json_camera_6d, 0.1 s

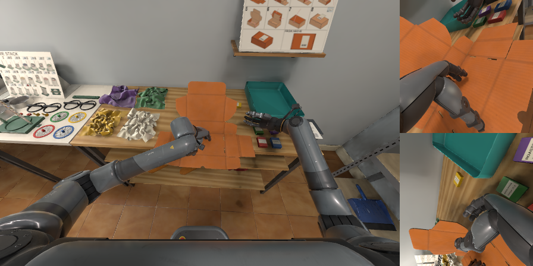R 255 -95 686, -93 -35 14, 13 5 99, 52, tips 17 12 124, 27 81 125, 6 81 125, -16 82 121. L 6 61 670, -3 67 74, -60 58 -55, 96, tips 19 13 122, 29 -106 124, 6 -106 125, -18 -107 121. Base. Head 0 50. Camera 1398, 0 -64 -77
{"right": {"position": [0.255, -0.095, 0.686], "rotation": [0.352, -0.936, -0.001, 0.132, 0.049, 0.990], "gripper": 0.052, "thumb": [0.017, 0.012, 0.124], "index": [0.027, 0.081, 0.125], "middle": [0.006, 0.081, 0.125], "ring": [-0.016, 0.082, 0.121]}, "left": {"position": [0.006, 0.061, 0.670], "rotation": [0.800, 0.460, -0.384, -0.599, 0.582, -0.550], "gripper": 0.096, "thumb": [0.019, 0.013, 0.122], "index": [0.029, -0.106, 0.124], "middle": [0.006, -0.106, 0.125], "ring": [-0.018, -0.107, 0.121]}, "base": [0.000, 0.000, 0.000], "head": [0.001, 0.874]}

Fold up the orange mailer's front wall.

{"right": {"position": [0.268, -0.056, 0.659], "rotation": [0.488, -0.853, 0.186, 0.149, 0.291, 0.945], "gripper": 0.052, "thumb": [0.017, 0.012, 0.124], "index": [0.027, 0.080, 0.125], "middle": [0.006, 0.081, 0.125], "ring": [-0.016, 0.081, 0.121]}, "left": {"position": [-0.007, 0.042, 0.672], "rotation": [0.665, 0.569, -0.484, -0.747, 0.490, -0.449], "gripper": 0.096, "thumb": [0.017, 0.013, 0.122], "index": [0.029, -0.106, 0.124], "middle": [0.006, -0.107, 0.124], "ring": [-0.018, -0.107, 0.121]}, "base": [0.000, 0.000, 0.000], "head": [0.002, 0.874]}
